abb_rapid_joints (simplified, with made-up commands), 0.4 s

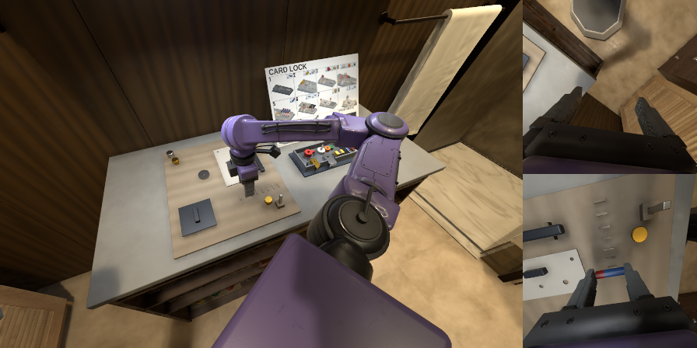R joints 97 91 86 134 -51 -112 21, 360 -330 57, 0 0 -100, -86 51 0, 49. L joints 148 49 57 114 93 109 -161, 408 191 228, 0 0 -100, 0 100 0, 94. Torso joints 696. Base. Head -53 49. Camera 98 -61 548, 39 -52 -76, -80 -60 0
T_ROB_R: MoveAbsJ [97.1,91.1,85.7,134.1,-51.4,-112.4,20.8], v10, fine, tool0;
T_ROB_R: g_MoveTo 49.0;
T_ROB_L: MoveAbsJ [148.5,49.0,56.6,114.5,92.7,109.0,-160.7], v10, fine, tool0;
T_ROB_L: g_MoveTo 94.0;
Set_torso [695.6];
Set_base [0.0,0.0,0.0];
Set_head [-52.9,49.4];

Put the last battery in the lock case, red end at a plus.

T_ROB_R: MoveAbsJ [100.4,111.1,89.9,130.0,-43.4,-124.1,3.5], v300, fine, tool0;
T_ROB_R: g_MoveTo 39.0;
T_ROB_L: MoveAbsJ [148.3,49.1,56.5,114.7,92.6,108.7,-160.5], v10, fine, tool0;
Set_torso [697.7];
